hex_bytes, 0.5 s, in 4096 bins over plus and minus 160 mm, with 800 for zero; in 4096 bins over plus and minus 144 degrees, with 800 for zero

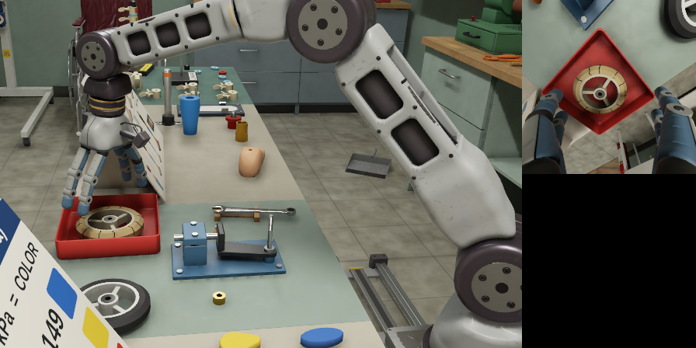R -260 448 942, -8 100 2, -49 -2 -87, 126, tips 19 -74 147, 18 74 147, -18 74 147, -18 -74 147. Camera 551, 2 39 92, 100 -4 0

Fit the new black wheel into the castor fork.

C4CD1473B7F37956BD000800800800800800800800800800800800800
